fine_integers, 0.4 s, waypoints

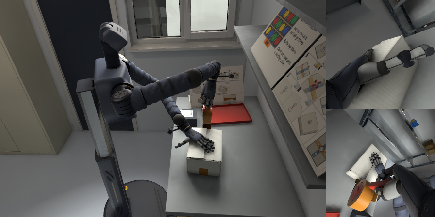R 548 -45 286, -9 19 -98, -46 -88 -13, 16, tips 16 30 124, 25 61 125, 6 62 124, -12 49 114, -15 26 75. L 436 -190 64, 19 -35 -92, -43 81 -40, 96, tips 123 -4 33, 27 -148 90, 4 -159 95, -17 -149 92, -45 -127 79. Base. Camera 87 -1143 1095, 14 81 -57, 97 -22 -8
54811,-4540,28570,-28876,6961,2036,1566,1640,3048,12434,2506,6075,12513,569,6152,12407,-1225,4919,11415,-1535,2555,7460,43625,-19020,6380,-7246,28913,-5939,9600,12257,-376,3309,2716,-14785,9036,375,-15879,9512,-1680,-14949,9179,-4475,-12698,7892,0,0,0

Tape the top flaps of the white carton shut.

54278,-5546,28690,-28879,6952,2084,61,2098,7336,10140,1973,3779,11432,520,4834,11899,-1196,4797,11337,-1320,2570,7305,43301,-18733,5338,-7254,29146,-5361,9600,12257,-373,3303,2965,-14541,9478,696,-15333,10236,-2031,-14844,9369,-3774,-12558,8259,-1,-1,0
